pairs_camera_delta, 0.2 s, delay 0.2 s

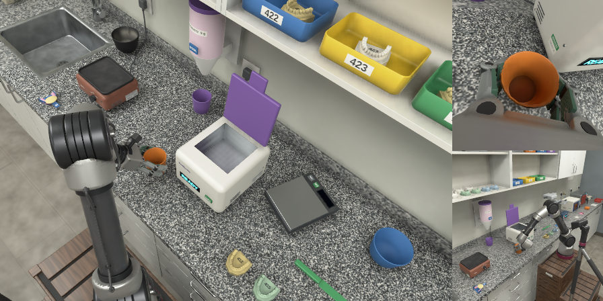R -246 39 1234, 64 17 75, 42 74 -52, 73. Camera 1073, 9 -60 -80

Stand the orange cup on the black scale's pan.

position x=+3 y=-22 z=-29 rotation rx=+0.1 ry=+0.0 rz=+0.1 grip=-5
